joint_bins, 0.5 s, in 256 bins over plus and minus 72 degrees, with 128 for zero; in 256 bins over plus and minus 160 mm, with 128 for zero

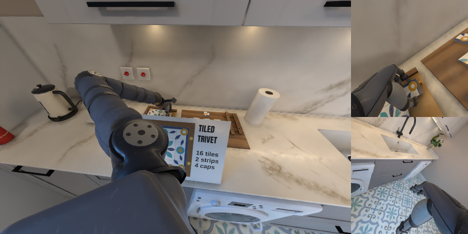R joints 13 62 27 121 68 -103 16, 425 -438 278, 0 0 -100, 100 0 0, 96, tips 15 -12 123, 21 106 124, 4 106 125, -13 107 122, -28 104 102. L joints 76 111 -112 96 55 -24 70, 309 683 34, 13 -11 -98, -61 -79 1, 28, tips 16 -16 124, 14 -73 125, 7 -45 62, -10 -43 56, -22 -42 51. Torso joints 825. Base. Head 66 43. Camera 84 76 601, 30 67 -68, 91 -41 0

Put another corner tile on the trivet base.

128 128 128 128 128 128 128 255 128 128 128 128 128 128 128 128 128 128 128 128 128 128 128 127 128 127 127 128 130 128 36 128 128 128 128 128 128 128 128 128 128 128 128 128 128 128 128 128 128 128 128 128
